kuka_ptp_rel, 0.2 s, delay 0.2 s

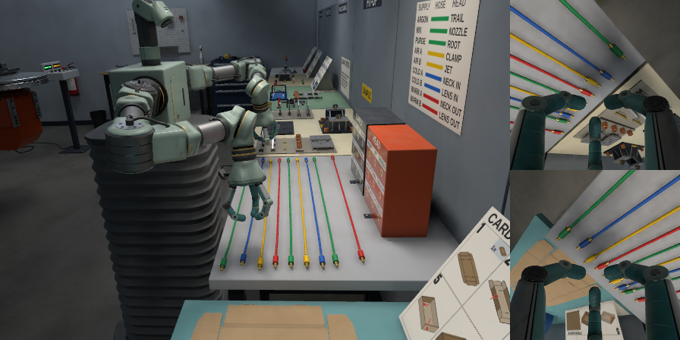R joints 73 76 -78 128 111 -120 70, 374 -428 102, 9 -26 -96, 93 36 -1, 30, tips 0 -23 133, 20 11 132, -20 11 132. L joints 93 48 -103 134 117 -118 104, 381 259 102, 10 27 -96, -93 38 1, 30, tips 0 23 133, 20 -12 133, -20 -11 133. Torso joints 394. Camera 464 -1283 553, -8 93 -35, 100 7 -5

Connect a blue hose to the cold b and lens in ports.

R: PTP_REL {A1 -0.86, A2 0.24, A3 -0.65, A4 -0.65, A5 -0.97, A6 0.54, A7 2.93}
L: PTP_REL {A1 -0.98, A2 0.41, A3 -0.68, A4 -0.48, A5 -0.69, A6 -0.12, A7 2.99}
L: GRIP(30.1)
